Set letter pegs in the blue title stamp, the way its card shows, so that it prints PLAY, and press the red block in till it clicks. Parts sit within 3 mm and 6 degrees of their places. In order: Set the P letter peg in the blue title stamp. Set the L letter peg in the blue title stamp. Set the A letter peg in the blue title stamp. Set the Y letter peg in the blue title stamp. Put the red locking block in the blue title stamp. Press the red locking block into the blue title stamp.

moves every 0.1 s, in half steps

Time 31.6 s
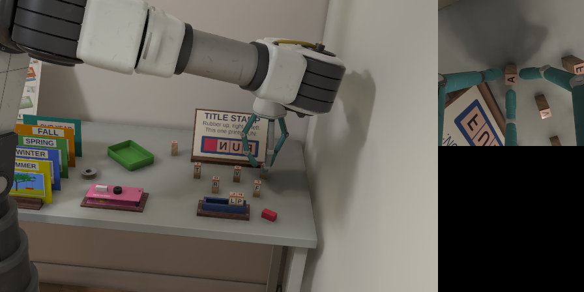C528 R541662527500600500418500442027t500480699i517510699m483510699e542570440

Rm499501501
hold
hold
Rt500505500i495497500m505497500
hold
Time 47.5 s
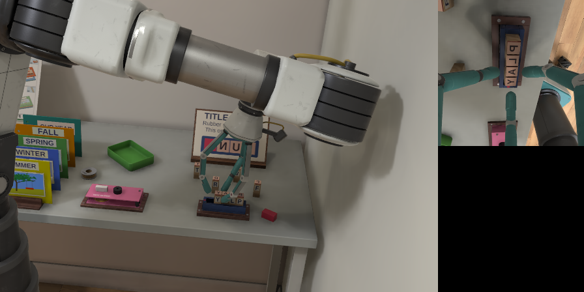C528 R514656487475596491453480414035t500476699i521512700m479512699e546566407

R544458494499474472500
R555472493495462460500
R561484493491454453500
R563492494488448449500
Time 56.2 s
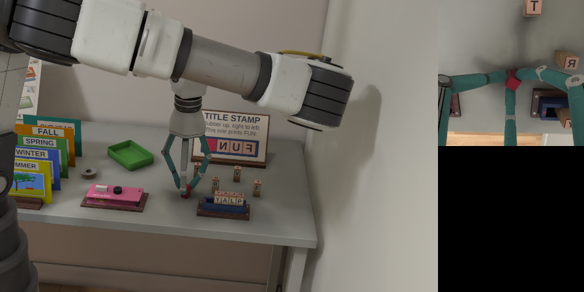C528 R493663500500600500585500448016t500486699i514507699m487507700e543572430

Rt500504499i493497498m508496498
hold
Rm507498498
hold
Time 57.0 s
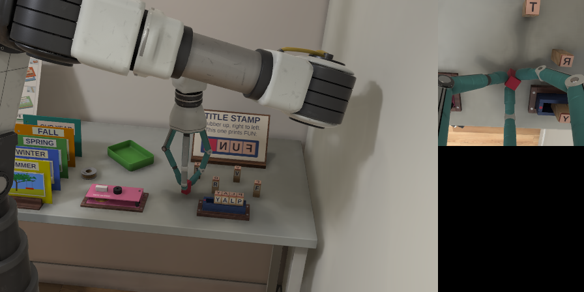C528 R494659499500600499587499451013t500489698i514506699m488505699e544570429

R544450464484456503500
R556464454477444505500
R556484454477442507500
R548506459480450508500
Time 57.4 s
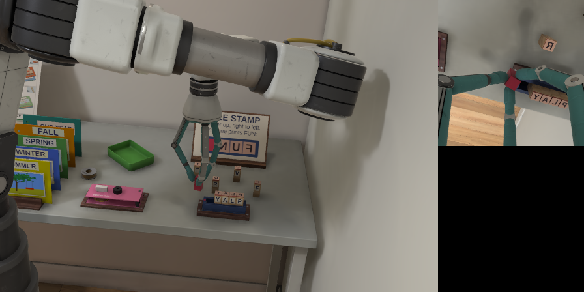C528 R502653492500599489597498476013t500489698i514506699m488505699e546565425

R531516470487464506500m508498498
R517514482492478504500
hold
Ri492499498
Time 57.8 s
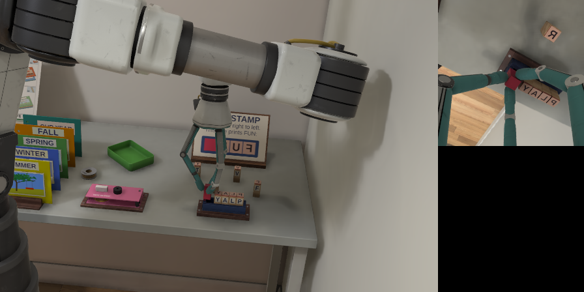C528 R507655488499598483600500493013t500489698i514506699m488505699e546564423

hold
hold
R501498498501494496500m508498497
R506500496503490492500i493498498
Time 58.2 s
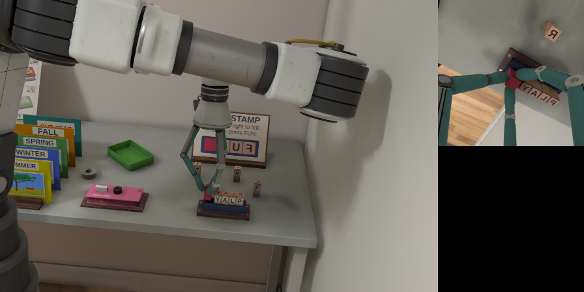C528 R507655488500598483600499494013t500489698i513507699m488505699e546564423

R506504496502490494500
R503506497501494496500
R499506502
R498502506t500501500
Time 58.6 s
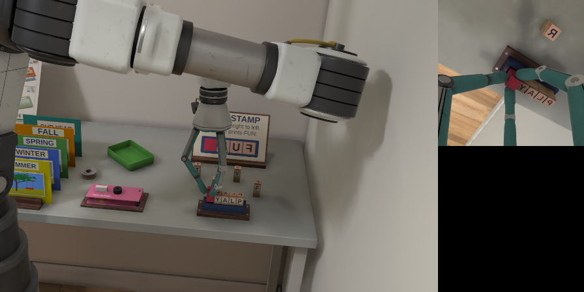C528 R508656488503599483600497498013t500489698i513506699m488505699e546564423

R498502506
R499502502503500499500
R498506495511500499500
R498506489522500499500m508499498
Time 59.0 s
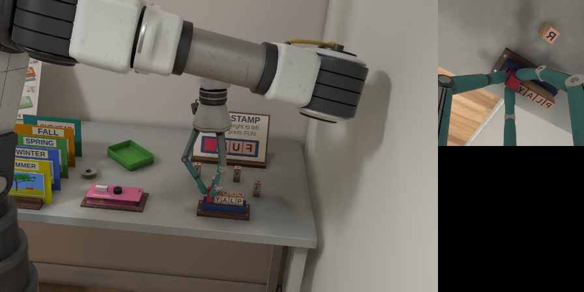C528 R508657488503599485600497498013t500488699i514506699m488505699e546565423

R497514484528500499500
R498518482528500499500t500502499
R496516488520500498500
hold
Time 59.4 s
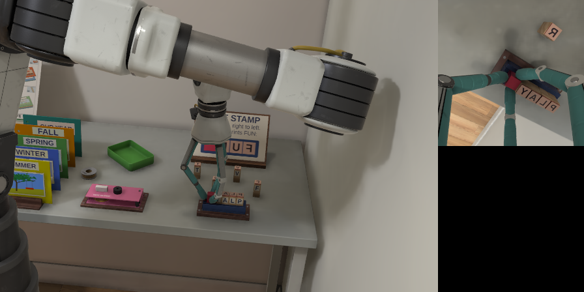C528 R508660487504600499600496498013t500489698i514506699m488505699e546564412

Rt500501500m508498497
hold
hold
R498498499i496499499m504499499
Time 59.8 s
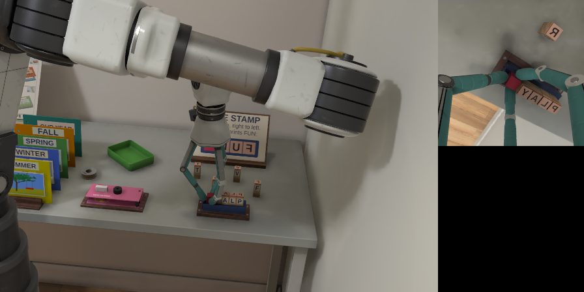C528 R508660487504600501600496498013t500489698i514506699m488505699e546564411

Rt500500499i499500500m500500501
Rt500499500i501501500m499501500
Rt500498500i502501500m499501500
Rt500497501i502501500m498501500
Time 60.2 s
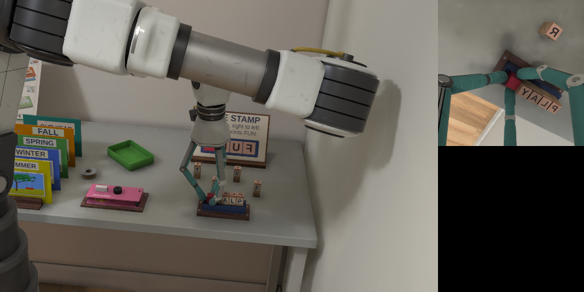C528 R508660487504600501600496498017t500487698i515507699m486506699e546564411

Rt500497500i502501500m498502500
Rt500494500i503503500m495504500
Rt500494501
Rt500495501
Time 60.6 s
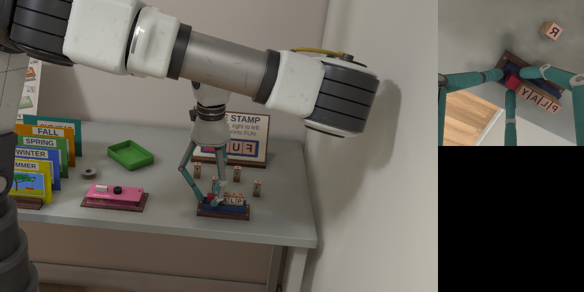C528 R508660487504600501600496498028t500480699i518510699m482510699e546564411

Rm499501500
R500486500499502502500
R503466503498506506500
R516460503499506508500
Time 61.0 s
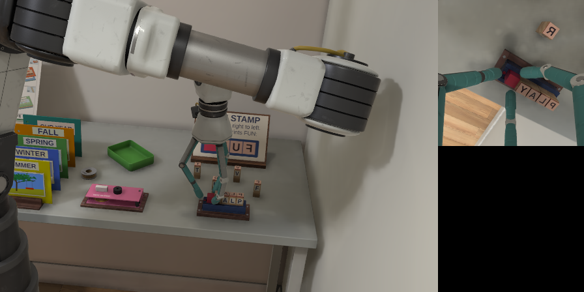C528 R508658487502600501600498496030t500479699i519510699m481510699e546564410

R532472500
R535492497499502504500
R526510498
R511522499e501500496
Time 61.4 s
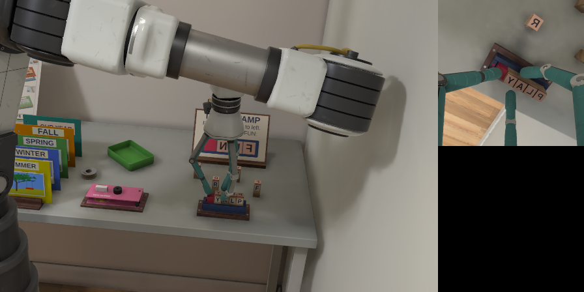C528 R513656487500600500600500495030t500479699i519510699m481510699e546562407

R503530499
R501530498t500499501
R503530499
R505520498t500496503
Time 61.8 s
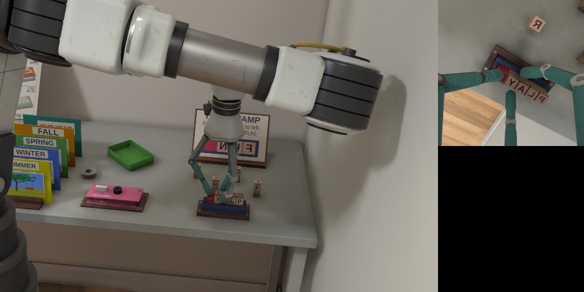C528 R513657487498600500600502495028t500482697i519510699m481510699e547562407

R505508498t500495504
R505496498499502496500t500494504
R503490499
R485490499t500496502
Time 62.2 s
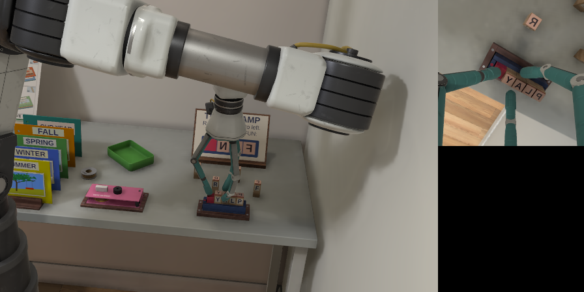C528 R514656487499600500600501494031t500477701i519510699m481510699e547561407

R460494501
R449504502
R460520501t500502499
R477524500
